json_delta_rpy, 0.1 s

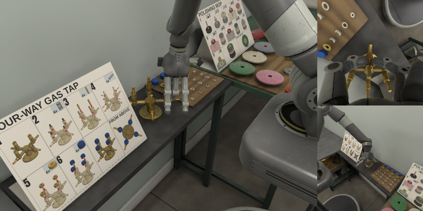R 531 -74 89, 7 8 -99, -71 71 0, 12, tips 0 -19 158, 30 125 157, 0 16 160, -30 119 162. Base. Camera 8 666 727, 49 -62 -61, -79 -62 0

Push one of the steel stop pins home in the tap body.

{"arm": {"position": {"x": -2.2, "y": -2.3, "z": -0.1}}}
